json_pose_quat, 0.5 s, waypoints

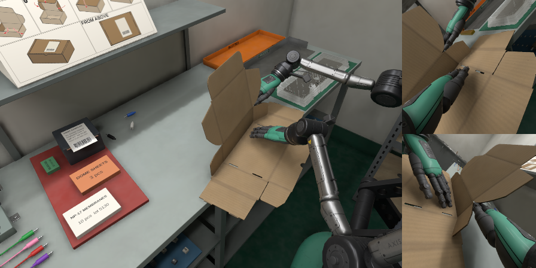R 552 -219 817, 13 27 -95, 43 85 30, 26, tips 43 107 73, 27 144 97, 5 153 102, -18 145 98, -40 123 85. L 411 -79 785, 3 -2 -100, -89 45 -4, 30, tips 55 -104 74, 27 -142 98, 3 -155 100, -16 -144 99, -40 -123 85. Base. Camera 242 603 1470, 43 -61 -67, -83 -55 -3
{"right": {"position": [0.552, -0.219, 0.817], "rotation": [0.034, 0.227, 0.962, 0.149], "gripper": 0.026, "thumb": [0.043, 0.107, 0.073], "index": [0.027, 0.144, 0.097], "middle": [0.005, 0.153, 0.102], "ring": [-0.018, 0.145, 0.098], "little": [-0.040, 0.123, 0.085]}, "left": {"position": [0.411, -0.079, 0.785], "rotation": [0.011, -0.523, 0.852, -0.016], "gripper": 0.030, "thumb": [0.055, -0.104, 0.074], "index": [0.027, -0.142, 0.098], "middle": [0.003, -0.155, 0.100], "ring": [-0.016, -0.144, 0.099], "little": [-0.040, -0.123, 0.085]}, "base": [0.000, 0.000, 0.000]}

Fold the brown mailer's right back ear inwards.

{"right": {"position": [0.508, -0.208, 0.789], "rotation": [0.031, 0.220, 0.964, 0.144], "gripper": 0.032, "thumb": [0.066, 0.102, 0.069], "index": [0.027, 0.143, 0.096], "ring": [-0.018, 0.145, 0.097]}, "left": {"position": [0.408, -0.078, 0.775], "rotation": [-0.008, -0.512, 0.859, 0.012], "gripper": 0.014, "index": [0.028, -0.141, 0.099], "middle": [0.012, -0.145, 0.111], "ring": [-0.016, -0.143, 0.100]}, "base": [0.000, 0.000, 0.001]}
